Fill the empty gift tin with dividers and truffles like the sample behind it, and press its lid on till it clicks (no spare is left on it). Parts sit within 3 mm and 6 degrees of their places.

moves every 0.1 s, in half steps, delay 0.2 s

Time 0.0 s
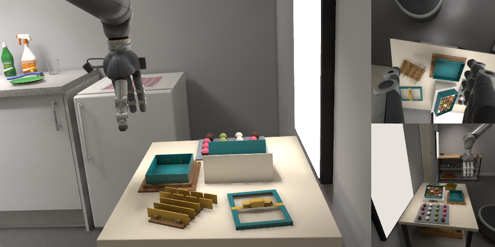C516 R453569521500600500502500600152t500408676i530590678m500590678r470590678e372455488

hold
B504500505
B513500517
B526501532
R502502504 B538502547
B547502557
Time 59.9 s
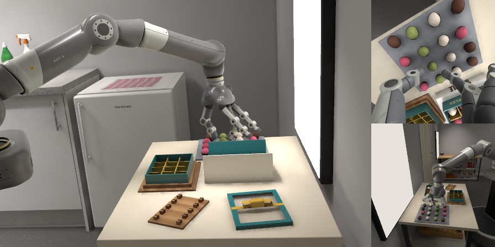C516 R521612591506600495581492441040t500467676i530625657m500531678r470624657e434516550

R500502500t500502500m500498500
R502514501t500506500m500494500
R502526501
R503530499t500506500m500494500
R502526501501500498500t500506500m500494500
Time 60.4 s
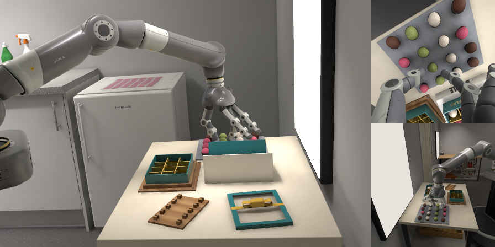C516 R521614592506600495580492441034t500470676i530625657m500527678r470624657e434516550

R502516501t500506500m500494500
R500506500t500506500m500494500
Rt500501499m500497499
Rt500503498i500496504m500494497r500498502
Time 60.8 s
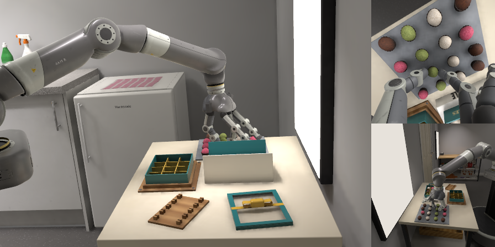C516 R522619592507600496580492441022t500476676i530625657m500522679r470624657e435519550

Ri500493506r500495504
R500500500t500505499i500493506m500493498r500494505
R500488500500498500500i500494505r500494505
R498474499500496500500i500495504r500493505
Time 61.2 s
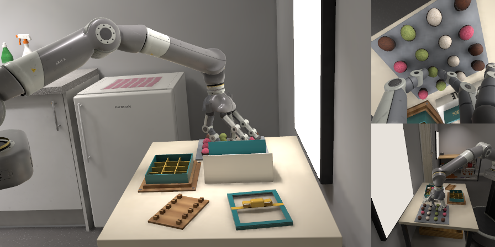C516 R522619592507600496580492441021t500476676i530620661m500521678r470621660e435519550

R493456497500486500500
R486444491500472500500
R473446483500460500500r500495503
R459456474499452502500
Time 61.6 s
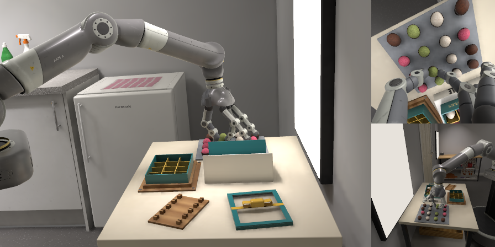C516 R521612591507600496585492448020t500477676i530615665m500521678r470613666e433515549

R448470469499448502500
R443484465498448499500
R442492464498446499500
R443496465499446502500
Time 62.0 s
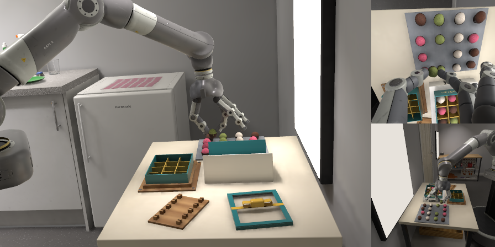C516 R511604585508600499598492483020t500477676i530614666m500521678r470609668e427498543

R446500464499448502500
R447500467499446502500
R446498469499446502500
R445500466499446502500
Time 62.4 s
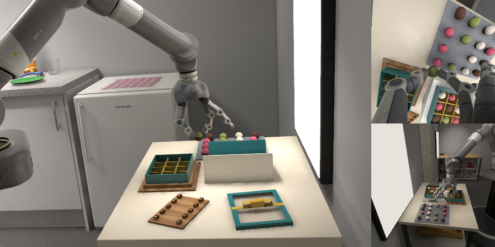C516 R500603578509600502598491520020t500477676i530614666m500521678r470609669e420484534

R443500465499448502500
R443500465499448502500
R440500463499446502500
R439502461499446502500
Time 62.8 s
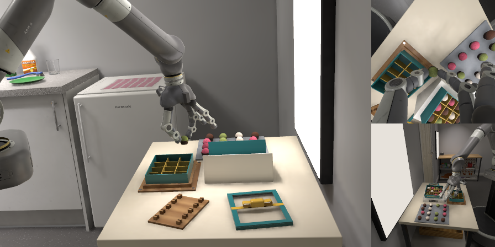C516 R486603570507600505578491563020t500477676i530614666m500521678r470609669e416476525

R442510462499452502500
R447522467499458502500
R462530478499470502500
R477532487500482500500
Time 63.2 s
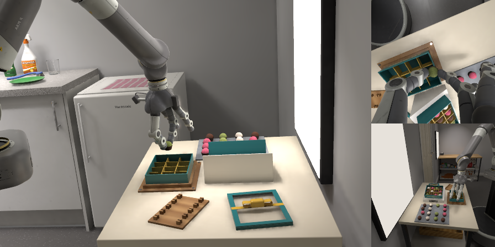C516 R473605562504600507547492588020t500477676i530614666m500521678r470609669e411470516

R490526493
R496518498
R500508500
hold
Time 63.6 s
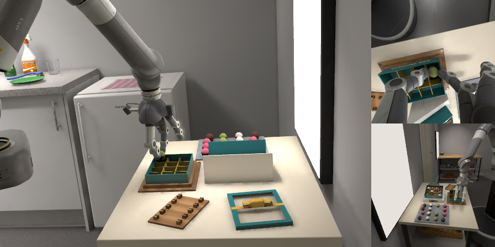C516 R468611559503600508536492593020t500477676i530614666m500521678r470609669e412470514

hold
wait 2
R497498497t500502499m500497499
R495498491t500499500m500499500
Rt500498500m500502500
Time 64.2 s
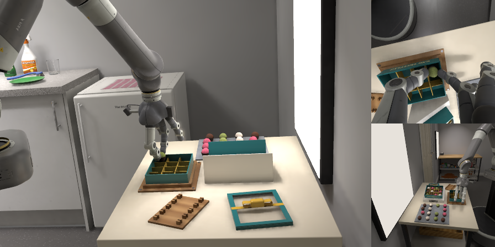C516 R468612559503600507536492593020t500477676i530614666m500521678r470609669e412470514

Rt500497500m500503500
Rm500503500
R500498500i500504497r500506496
Ri500507494r500511492
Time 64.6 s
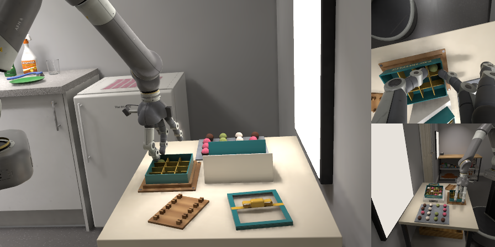C516 R468612558503600508536492593024t500475676i530614666m500522678r470609669e412470514

Ri500508493r500512491
R501500498499498502500t500497500m500503500r500509493
R499500493495490502500t500494500m500506500r500506495
R500500485492482503500i500503497
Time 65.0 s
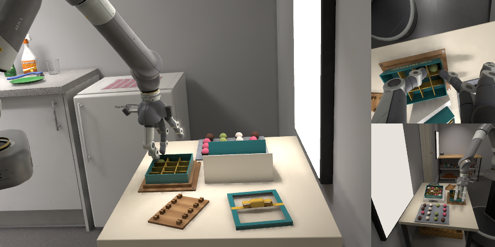C516 R468611558503600507536492593027t500473676i530618663m500524679r470619661e412469514

R499500478488474503500r500502498
R498502475486470502500i500506494
R498502481488476503500
R500502487490484502500
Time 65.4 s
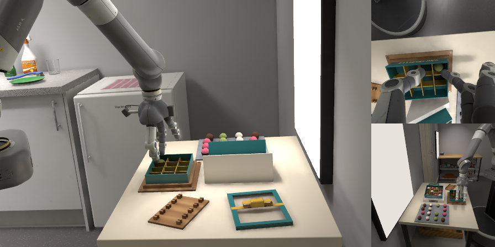C516 R468611555501600502524498597038t500468676i530617663m500530679r470624658e413470514

Rr500501500
hold
hold
R500504500
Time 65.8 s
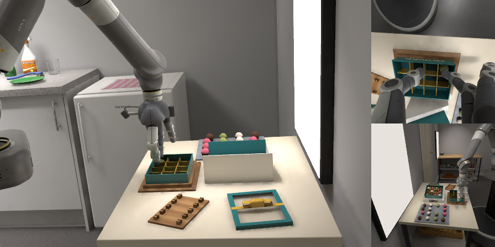C516 R468612551499600495511505599039t500468676i530619662m500530679r470625656e413471515

R500508500
R500508500
R500506500
R501504503
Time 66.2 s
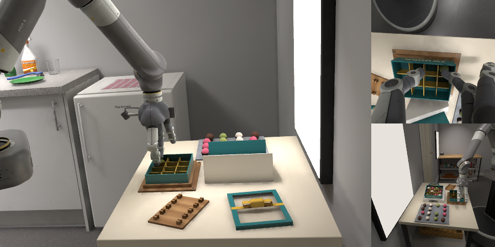C516 R468613551499600495511505599039t500468676i530619662m500530679r470625657e414471515

R500502504m500501500
R500502504
R501500503m500502500
R500490500
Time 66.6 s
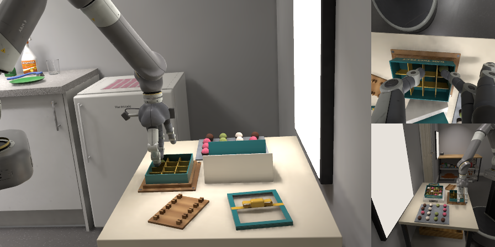C516 R468614552500600495511505599038t500468676i530619662m500529678r470625657e414472516

R502482501m500502500
R507478510500498500500
R514478522500496500500
R526480543503494499500m500499500
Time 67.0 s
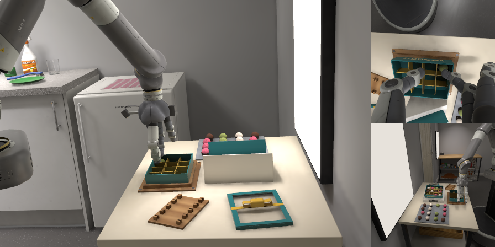C516 R468611553500600495511505599040t500468676i530619662m500531678r470625657e413471515

R539482562503490499500
R550488574503484499500
R554496582503482497500
R556498588506480496500
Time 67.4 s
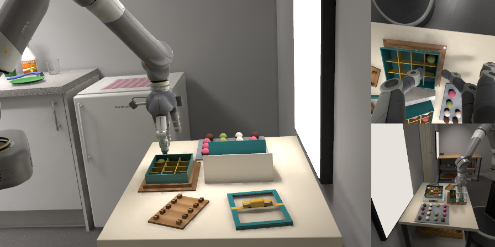C516 R475607564500600496504504600039t500468676i530619662m500530678r470625657e415473518

R556498588506478496500
R557500586508478497500
R557502586508476497500
R557500586508476497500
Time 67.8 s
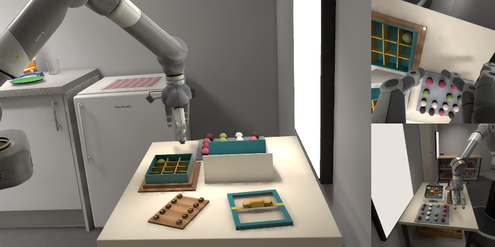C516 R486606581502600499490501600039t500468676i530619662m500530678r470625657e424482525

R559500587508478497500
R557504586508480497500
R554510582506482496500
R549518571506484496500
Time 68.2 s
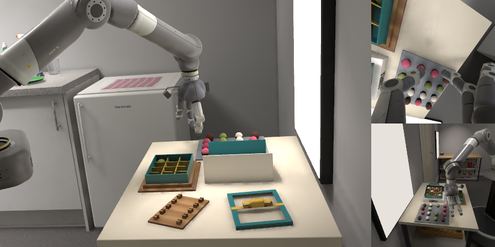C516 R499606600503600505473496596039t500468676i530619662m500530678r470625657e433497534

R538526557505488498500
R525524536503492497500
R513518519
R506508507
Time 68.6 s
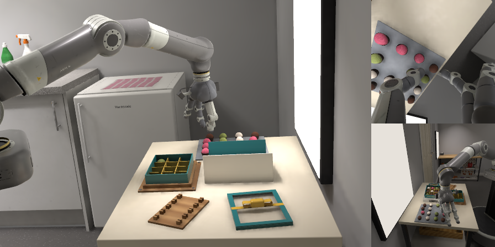C516 R509611617502600509460493592039t500468676i530619662m500530678r470625657e439517544

hold
hold
hold
hold
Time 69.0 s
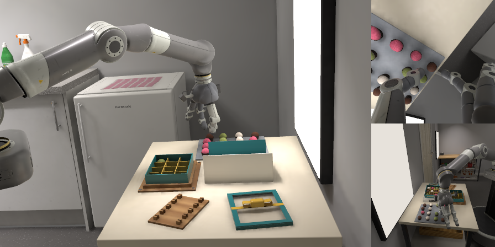C516 R511613619503599509460493591039t500468676i530619662m500530678r470625657e439521546

hold
R502512501t500506499m500495500
R504526500502500501500
R504532500t500506500m500495500
R503526499t500505500m500495500
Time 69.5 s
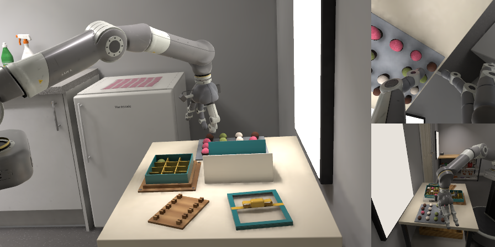C516 R511613619504599510460493591039t500468676i530619662m500530678r470625657e439522546

R500516500t500505500m500495500
R500506500t500505500m500495500
R500502500t500505500m500495500
Rt500502499i500505495m500497499r500499501
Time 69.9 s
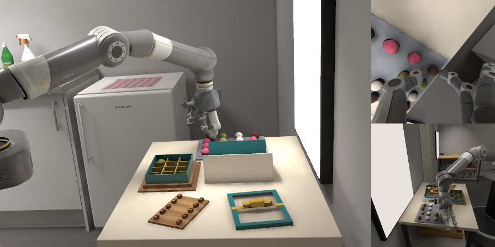C516 R511619619503599510460492591024t500475676i530619662m500523678r470625657e440525546

Rt500502499i500502498m500495498r500496504
R500500500i500499500r500494505
R500490500t500504499i500499501m500494498r500493506
R498476499r500494505
R496456494500502500500i500501499r500494504
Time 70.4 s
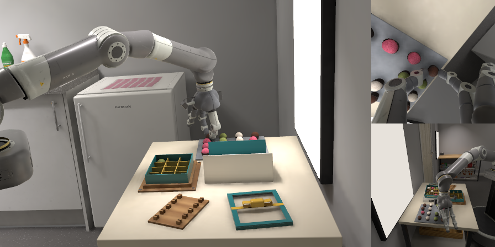C516 R511619619503599510460492591021t500477676i530616664m500521678r470622660e440525546

R493442486500506500500r500497502
R481442469500510500500r500498502
R468454450500512500500i500498502r500495503
R457470432500514500500i500496502r500496503
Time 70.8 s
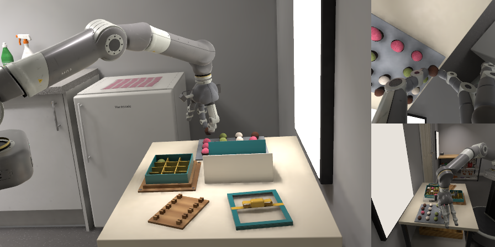C516 R511612618503599510461492592021t500477676i530615665m500521678r470614665e439518544

R450484422499516502500
R447492418499516502500i500498501r500498501
R446498418499516502500i500497502r500499500
R446500418499518502500
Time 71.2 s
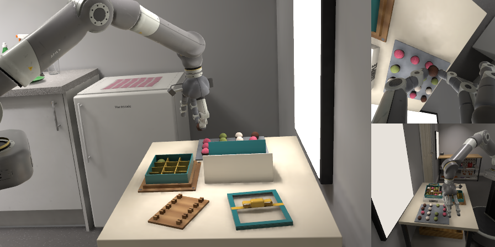C516 R502603604505599510472492596021t500477676i530611667m500521678r470611668e433497533

R446500418497518501500r500499501
R446500418497518501500
R448500417499518502500
R448500417499518502500
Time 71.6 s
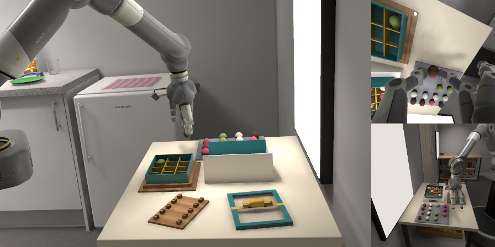C516 R492603588507599510483491598021t500477676i530609669m500521678r470609668e424481522

R448500417498516504500
R447502420499516502500r500501499
R448508421499514502500
R457518432497512501500
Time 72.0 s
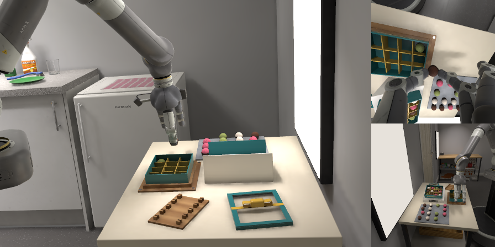C516 R478603567507599509499491600021t500477676i530609669m500521678r470608670e414471513

R467530447497510501500r500499500
R479538468499506502500
R491540482499504502500
R496530494
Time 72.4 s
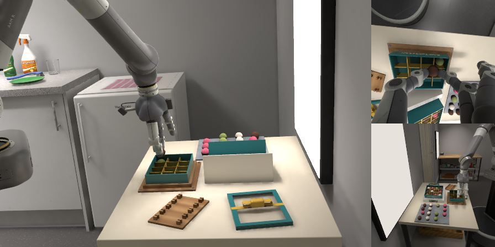C516 R469607551508599507509492599021t500477676i530609669m500521678r470609669e408466508

R500518500
R500506500
hold
hold
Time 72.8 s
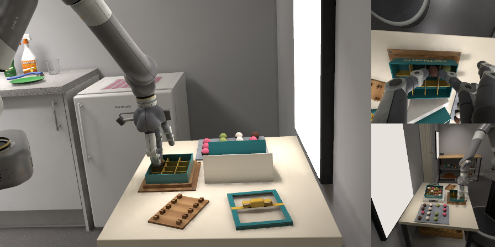C516 R467614549507599507510492599021t500477676i530608669m500521678r470607669e411468509

R500500500
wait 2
R499498497t500502499m500497499
R498498495t500501500m500499500
R498498495t500498500m500502500
Rt500497500m500503500
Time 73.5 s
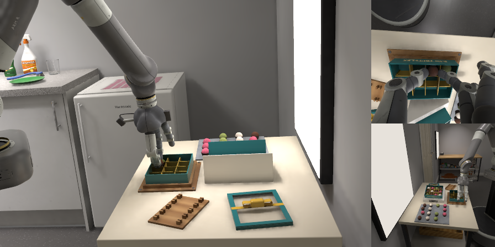C516 R467614549508599507510492599021t500477676i530608669m500521678r470607669e411468509

Rm500502500
Ri500507496m500501500r500507496
Ri500511492r500511492
Ri500512491r500512491
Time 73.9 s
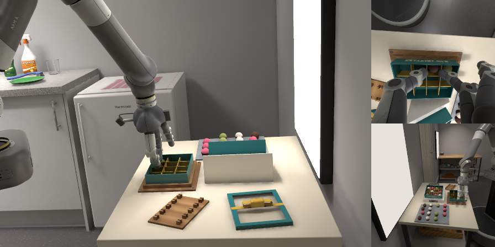C516 R467614548508599507510492599025t500475676i530608669m500523678r470607669e411468508

R499498502t500496500i500505496m500504500r500510492
R505488504500502500500t500493500i500507494m500507500r500507495
R515478511500504500500t500494500r500504497
R530472525500510500500i500504496r500502498
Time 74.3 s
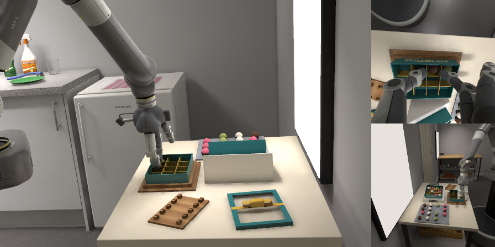C516 R467614548508599507510492599028t500473676i530619662m500524678r470620661e411468508

R547470537501516503500i500504496
R561478548500522504500i500504496r500504497
R571488557501528503500r500503497
R575496561503530503500r500504496
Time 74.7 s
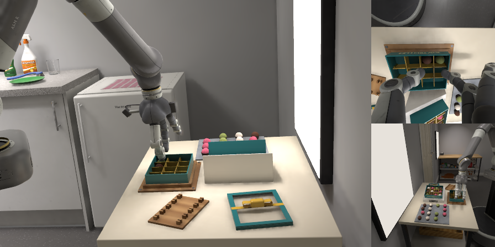C516 R473608554507600507518492598039t500468676i530621661m500530678r470621660e411468510

R575500561503532503500r500501499
R574504559503530503500
R572510558502528501500
R561518550502524501500
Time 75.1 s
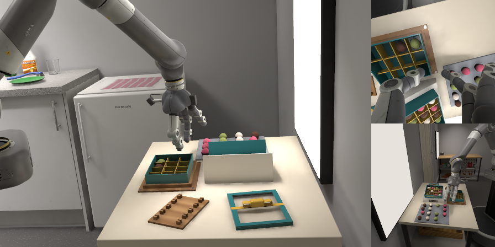C516 R490606567505600506540492591040t500467676i530621661m500531678r470624657e421477519

R546526539502518501500
R529524522503510499500
R515518511503504499500
R505508503
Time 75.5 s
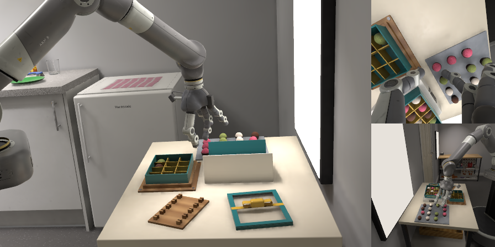C516 R503610578504600506557493582040t500467676i530621661m500531678r470624657e430490527

R502502501
hold
hold
hold
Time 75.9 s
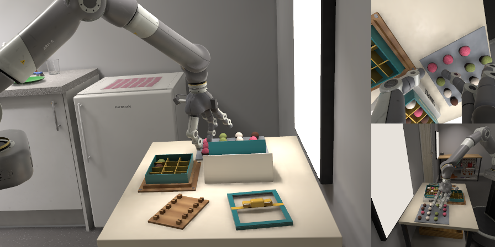C516 R505613580504600506558492581040t500467676i530621661m500531678r470624657e432492528

R501512498t500505500i500504496m500496500
R503526499m500495500
R502532501498502499500t500505500m500495500
R500528500t500505500m500495500
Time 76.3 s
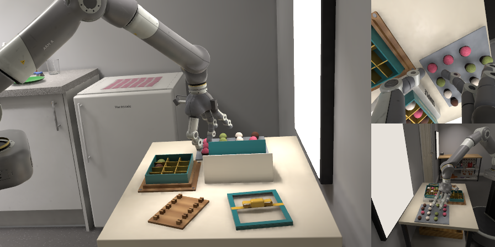C516 R505614580504600507558492581036t500469676i530621661m500529678r470624657e432493528

R500516500t500505500m500495500
Rt500505500m500495500
Rt500505500m500495500
R500500500t500502499i500504496m500497499
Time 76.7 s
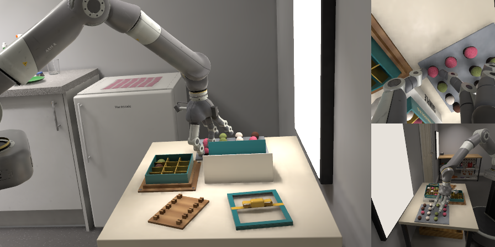C516 R505619580505600506559493580026t500474676i530620661m500524678r470624657e434495530

Rt500503499i500501499m500495498r500495505
R500500500i500499501r500493506
R500488500500498500500t500505499i500498501m500493498r500493506
R498472499i500499501r500494505
R493454492500494500500i500498501r500494504
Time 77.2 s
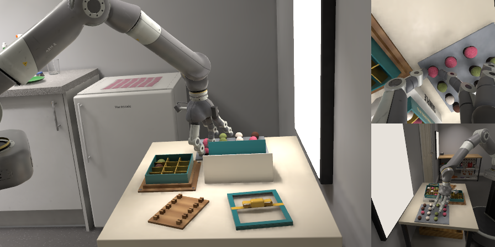C516 R506619580505600506559493581022t500476676i530618663m500522678r470620661e434495530

R483442484500490500500i500496503r500496503
R467444467500486500500
R452454451500480500500i500496503r500496502
R439472437499476502500r500497502
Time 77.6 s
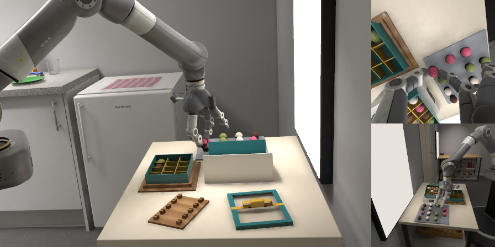C516 R503608577505600506554492584022t500477676i530615665m500522678r470613666e430489527

R430488428499474502500
R426496426501474503500r500497502
R425498424499474502500
R427502424499474502500
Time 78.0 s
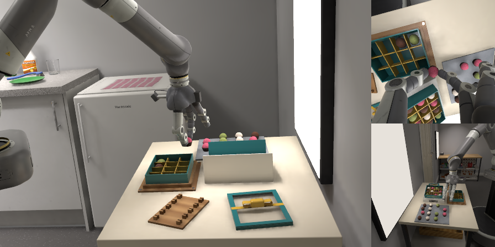C516 R489603563504600507537492593022t500477676i530611668m500522678r470611668e421476516

R428506427499476502500
R438518434499480502500
R449530448499484502500
R467538467499488502500
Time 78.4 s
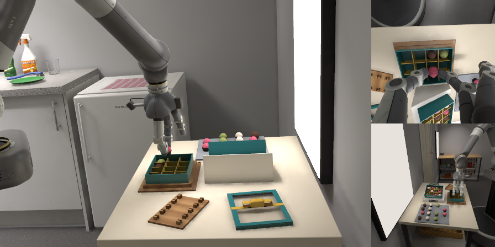C516 R473604546503600508518492598022t500477676i530611668m500522678r470608670e411467505

R482540483
R493532492499498502500
R499520497
hold
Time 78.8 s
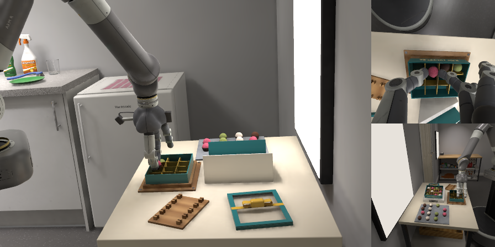C516 R466612539501600508511492599022t500477676i530611668m500522678r470608670e411467502

hold
hold
R500500500
hold
hold
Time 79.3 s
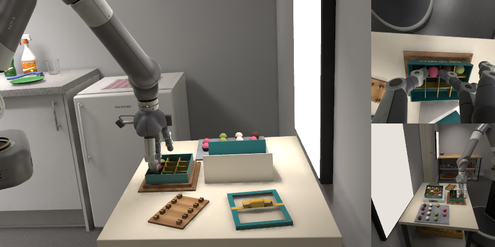C516 R466614539501600508511492599022t500477676i530611668m500522678r470608670e413468502

R499498497t500503499m500496499
R498498495t500501500m500499500
Rt500499500m500501500
Rt500498500m500502500
Rt500497500m500502500
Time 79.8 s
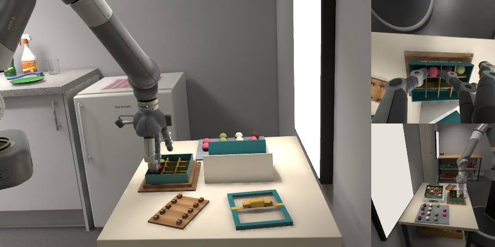C516 R466614539501600508511492599022t500477676i530611668m500522678r470608670e412468502

Ri500504497m500501500r500506496
Ri500509493r500511492
Ri500510492r500513490
R500498500t500497500i500509493m500503500r500510492
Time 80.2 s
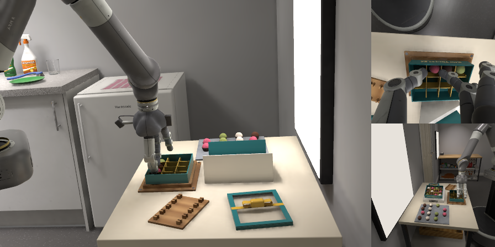C516 R466614539501600508511492599027t500474676i530613666m500524678r470610668e412468502

R500490500498504499500t500494500i500506495m500507500r500507494
R498482499498512499500m500506500
R495480497497524501500t500496499r500503498
R493482497495536502500
